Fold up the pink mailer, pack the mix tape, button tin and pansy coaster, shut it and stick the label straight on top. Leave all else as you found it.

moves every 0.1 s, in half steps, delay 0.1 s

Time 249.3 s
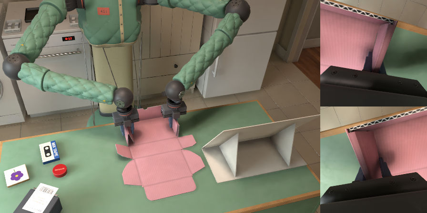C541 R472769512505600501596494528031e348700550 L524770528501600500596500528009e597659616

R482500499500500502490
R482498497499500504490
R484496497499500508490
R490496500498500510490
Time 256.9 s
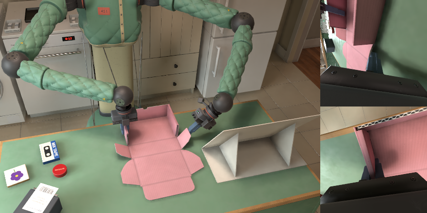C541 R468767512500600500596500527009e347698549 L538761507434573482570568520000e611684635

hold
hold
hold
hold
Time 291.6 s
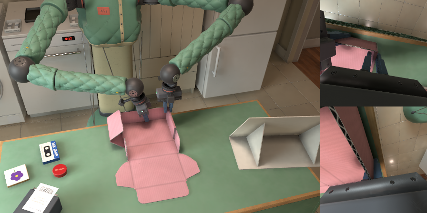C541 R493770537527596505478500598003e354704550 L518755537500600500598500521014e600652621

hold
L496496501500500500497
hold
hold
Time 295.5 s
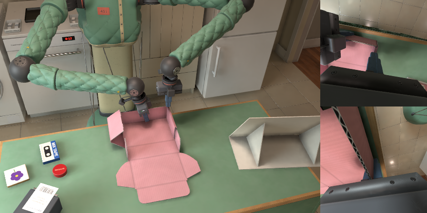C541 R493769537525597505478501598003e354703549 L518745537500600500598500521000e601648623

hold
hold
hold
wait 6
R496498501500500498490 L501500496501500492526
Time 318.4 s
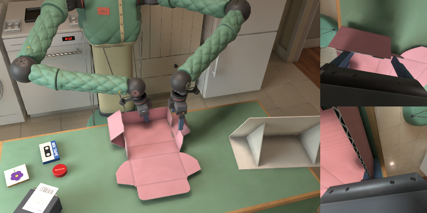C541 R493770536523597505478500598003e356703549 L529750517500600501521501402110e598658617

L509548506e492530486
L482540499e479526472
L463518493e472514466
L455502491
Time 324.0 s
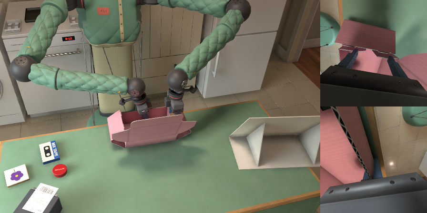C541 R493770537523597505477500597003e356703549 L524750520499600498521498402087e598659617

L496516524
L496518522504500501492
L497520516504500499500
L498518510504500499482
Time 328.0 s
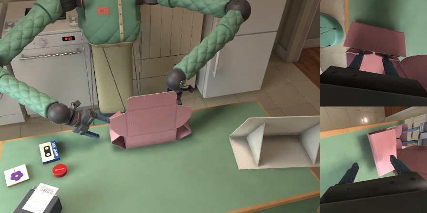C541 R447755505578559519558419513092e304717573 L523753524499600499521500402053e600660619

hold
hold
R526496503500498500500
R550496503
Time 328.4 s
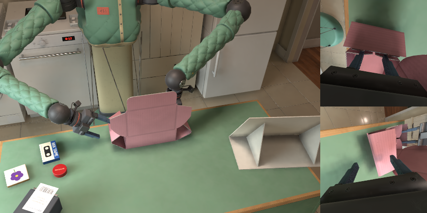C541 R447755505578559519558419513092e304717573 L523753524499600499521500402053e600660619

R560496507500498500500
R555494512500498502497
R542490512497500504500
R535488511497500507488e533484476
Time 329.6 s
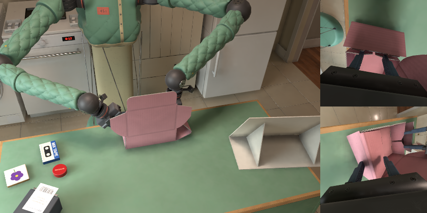C541 R471753509565575516572433518056e323708560 L523753524499600499521500402053e600660619

hold
hold
R507506505497500514497
R509514504493500527491e544464474
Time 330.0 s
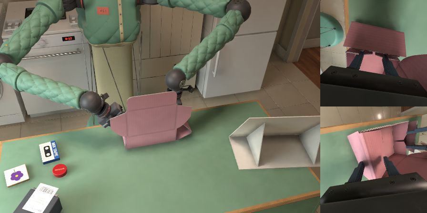C541 R471753509562576516574436519056e325707559 L523753524499600499521500402053e600660619

R509520504492500533500
R506522503491500535497
R503528505491500537500
R501530504489500537495
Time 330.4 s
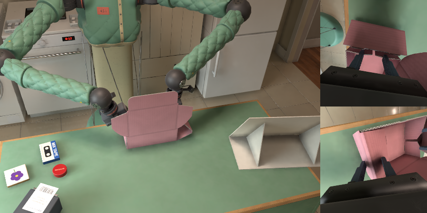C541 R472757509542590511587456522046e333697553 L523753524499600499521500402054e600660619

R500532502489500535500
R498536502492500533497
R494536501492500529500
R494538501493500525500e553496488
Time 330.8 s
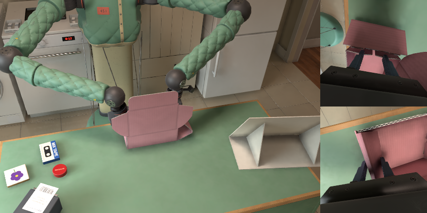C541 R472763509518598505595482524038e344691549 L523753524499600499521500402053e600660619

R494524501497500518500e536496493
R494508499499500508462
R488502500
R488498500
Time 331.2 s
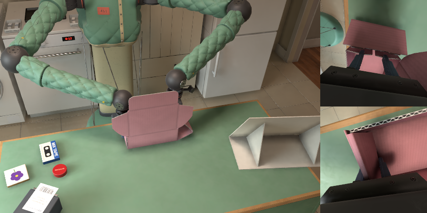C541 R470769509504600502597495524021e350690548 L523753524499600499521500402053e600660619

R486498499500500500500
R486494497500500498500
R486492497500500500500
R486490497498500502500
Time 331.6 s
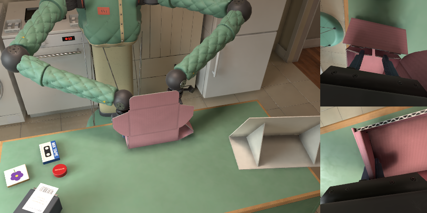C541 R469769509500600501597499525009e350689547 L523753524499600499521500402053e600660619

hold
hold
R494494499
hold
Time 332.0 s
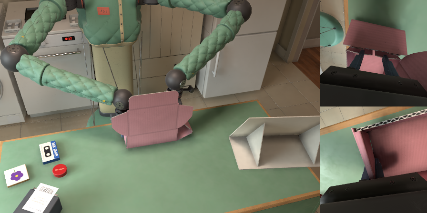C541 R468769509499600500597501525009e350688547 L523753524499600499521500402053e600660619

R494496499500500498505
R494504499
R494514499
R494516499
R494520499
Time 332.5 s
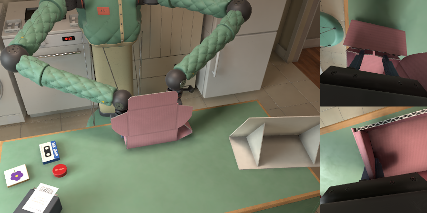C541 R468769509500600500597500525009e350689548 L523753524499600499521500402053e600660619

hold
R494518499
R494508499
R494500499
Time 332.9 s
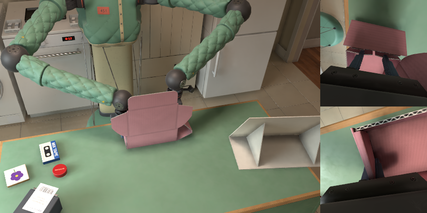C541 R468770509500600500597500525009e350689548 L523753524499600499521500402053e599660618

R496498499
hold
hold
L497500504
L495480503500498498537e492494490
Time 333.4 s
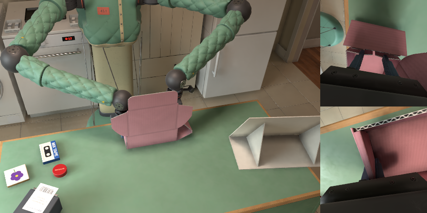C541 R468770508500600500597500525009e350689548 L523753524499600500521500402053e600660619

L502444502500492502500e494480497
R495498503e513500498 L513412507501482506500e507472516
L538420513503456519500e529492540
L562446518507428530500e547518562
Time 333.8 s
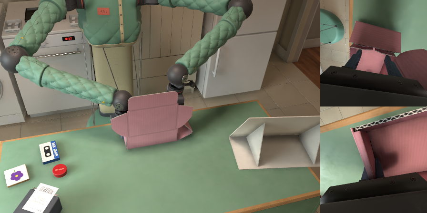C541 R468770508500600500597500525009e350688547 L524743524497600500528501404077e601655622

L580468519509410536500e555534576
L578482517511410541514e551536577
L568498515519414550500e545548574
L555512512527422562500e537564564
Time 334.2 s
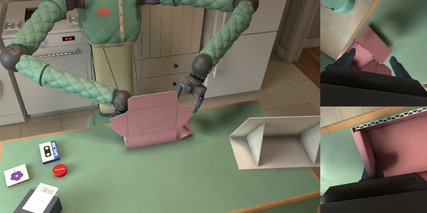C541 R468770508500600500597500525009e350688547 L539735527472596496575519436104e614659640

L543528510529430571500e527574550
L533536508529438573500
L514544503525450564500
L494554499521460553500
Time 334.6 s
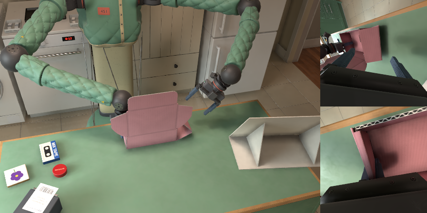C541 R468770508500600500597500525009e349688548 L549740529433573490574566488104e621672655

L472562495515470537500
L461560493508482524500e487568481
L468540496e487556481
L487514502499498504500e491530484
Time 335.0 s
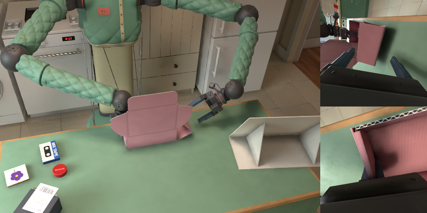C541 R468770508500600500597500525009e349688548 L546753528418553480552585512104e622685657

hold
hold
L498496502
hold
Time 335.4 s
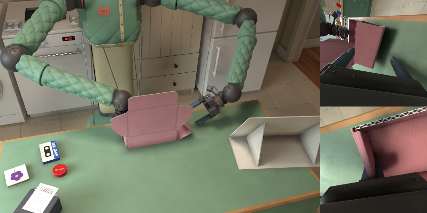C541 R468770508500600500597500525009e349688547 L545755528417551479550586512104e621688658

R498498502500500502490 L484498497
R500498502 L461498491
R500498502500500500500 L445496488500500498500
L439494487501500496500
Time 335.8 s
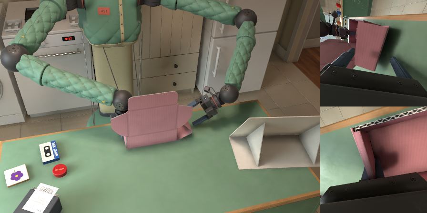C541 R468770508499600500597501525009e350688547 L540755527417551479550586512104e621689656

R498498502 L449488488501498494492
L459484492504500491500e483484458
L468486496505500487484e485474461
L472486495503500484500
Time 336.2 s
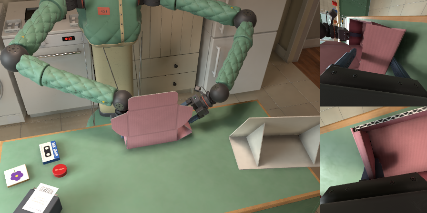C541 R468770508500600500597500525009e350688547 L530753524420556480555583514088e619687650

L478492498503500486488
L480494498502500490500
L476496496502500488490
L467496494503500484500
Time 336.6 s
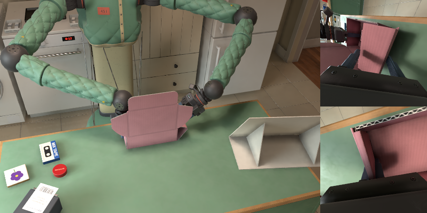C541 R468770508499600500597500525009e350688547 L526753523426564481562577516067e617681646

L465496493505500483490
L468502496506500479500e473466448
L478506498507500475496e470460445
L486510499508500469500e463454438
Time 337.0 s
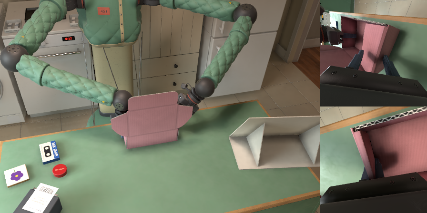C541 R468770508499600500597501525009e350688547 L520753522436575484572566519053e614674638

L492516500509500465494
L494522501509500463500
L494526501509500463497
R502498502 L496528501509500463500e446462433
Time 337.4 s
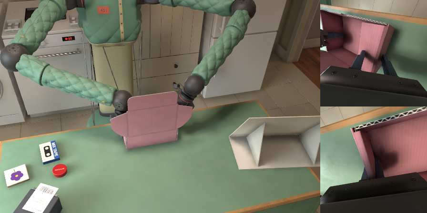C541 R468770508499600500597501525009e350687547 L519757521457590489587544522045e607662629

L495532503511500463496e440466430
L497536504511500465500e443484434
L497540504508502469496e450506440
L500540502505502474500e462524452
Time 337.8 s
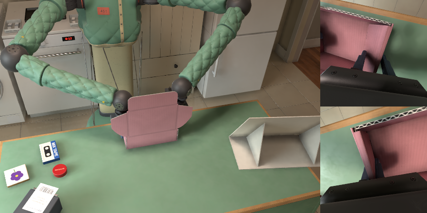C541 R468770508499600500597501525009e350688547 L520763521483598496595517525039e597652617

L501532504504500480497e471528462
L499520504504500491500e477524471
L501510504503500496490
L507504505500500500464
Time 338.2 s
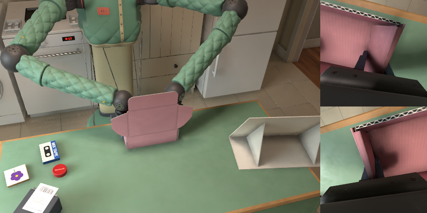C541 R468770508499600500597501525009e350688547 L521769522495600499597505525029e592654612

L507500505500500500500
L503498505500500500500
L499494504500500500500
L499492504500500498500e496520491
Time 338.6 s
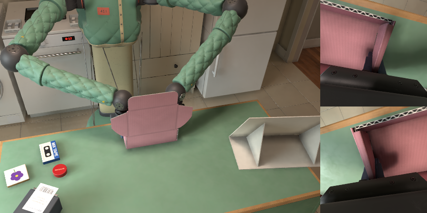C541 R468769508499600500597501525009e350688547 L523769522499600500597501525009e592653612

L497490504500500498500e499524494
hold
L498494502
hold
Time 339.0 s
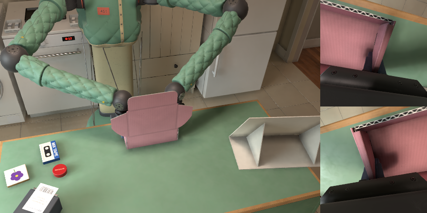C541 R468770508500600500597500525009e350688547 L524769523501600500597499525009e593654612

hold
L496504501500500502505
L496514501
L497516504500500500500
L497520504
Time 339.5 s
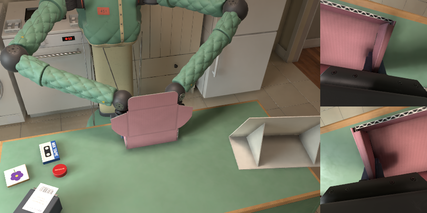C541 R468770508499600500597501525009e350688547 L524769522500600500597500525009e593655612

L497522504
L497518504
L499510504500500500505
L497500504
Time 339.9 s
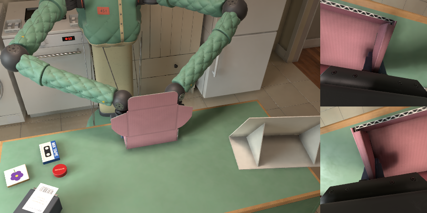C541 R468770508499600500597501525009e350688547 L524770522500600500597500525010e593656612

hold
L497498504
hold
hold
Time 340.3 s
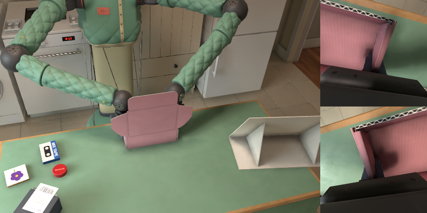C541 R468770508499600500597501525009e350688547 L524770522500600500597500525009e593656612

R500490502500500500515 L497490504500500500515
R500478502 L497478504e490496490
R500444502 L498446502e493480497
R497414504 L498414502e497470504
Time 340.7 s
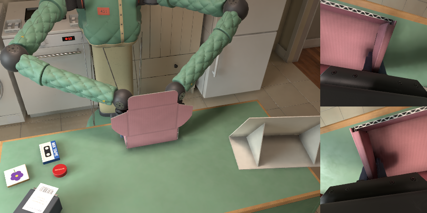C541 R468767508499600500597501525024e350687547 L524767522500600500597500525009e593655612

R497404504 L497402504e500470508
R497416504 L499412506e499476506
R485446503 L509444508e503490507
R473478501 L518480514e505502505
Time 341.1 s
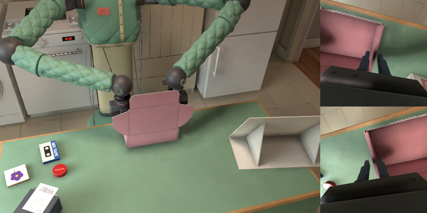C541 R468749509499600500597501525024e348678547 L524749523500600499597500525024e595646617

R477508502 L514508511
R491518502 L503518505
R498518502 L500518502
R498514502 L497514504
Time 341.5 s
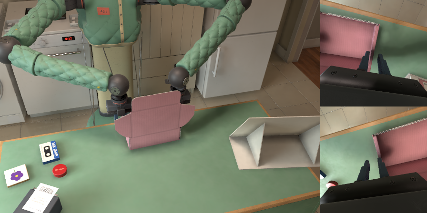C541 R465750509499600500597501525024e345678548 L527751524500600500597500525024e597646619

R497512504 L497510504
R497518504 L497512504
R497518504 L498508500
L498504500
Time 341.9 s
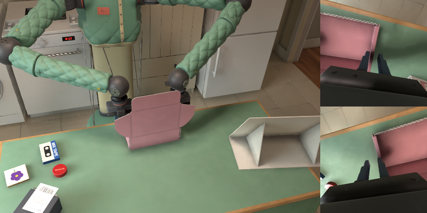C541 R465751508500600500597500525024e345679548 L527754525500600500597500525024e597647618

hold
hold
hold
L498478502
L500462502
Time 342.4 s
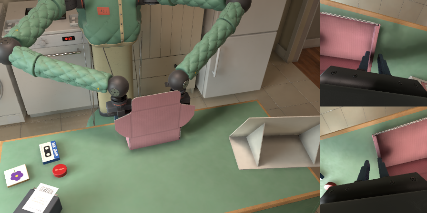C541 R465751508501600500597499525024e345680548 L527754525500600500597500525024e597648618

L505468505500494500500
L510488510500490500500e500498500
L508504510
L503510505
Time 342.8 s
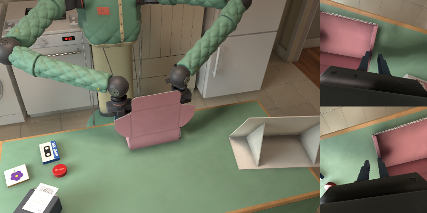C541 R465751508501600500597499525024e345680548 L528749526500600500596500528024e598646620

L498512502
L498510500
L498514500
L500518500
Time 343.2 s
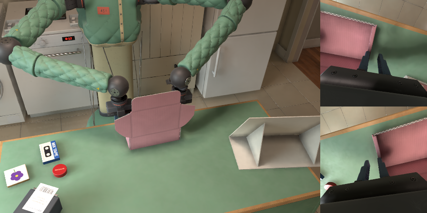C541 R465751508501600500597499525024e345680548 L528751526500600500596500529024e598647620

R495518503 L500520502500498498500
hold
hold
hold
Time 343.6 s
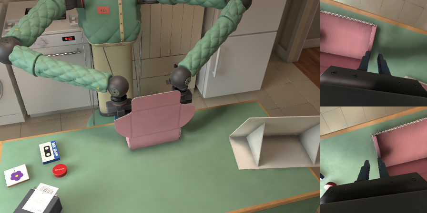C541 R465751508501600500597499525024e345680548 L528751526499600499596501529024e598647620

hold
R478476496499500504540 L502480500502506498500
R456442486499498504540 L508442501500514498526e497480504
R420440469500494502540e449470513 L513416505498534498500e503470515
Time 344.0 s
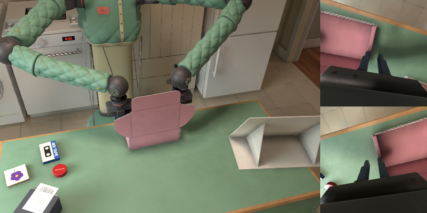C541 R464750508500600500597500525024e344679548 L529750526499600500596501528024e599647620

R385464462500492500540e429484521 L522412512498556498500e510480520
R366492456500494500540e420504526 L530424514500572498500e513492519
R364512456500494500532e425514529 L537436509500580500500e511498516
R368526457500492500500e431518530 L538446505502582500500e510506512
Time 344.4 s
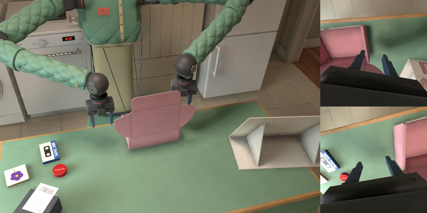C541 R442743499500600500596500529078e327674553 L534734527500600500600500490050e603641628

R366530454500492500500e433518532 L542448504502584498500e510506512
R360530453500492502500e434518534 L542444504500588500500e510502514
R356528456500492502500e438518535 L541442508500588500500e511502516
R357526459500492500500e445518534 L539438509500588500500e508502512
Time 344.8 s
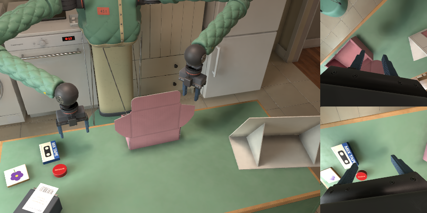C541 R414749489500600500594500535096e310677561 L543723527500600500575500434050e607640635

R373524464500494500500e458516527 L535444509500580498500e505500507
R421516479500496500500e484510511 L523466506500550500500
R471504490e507508495 L510488502500518500500
hold
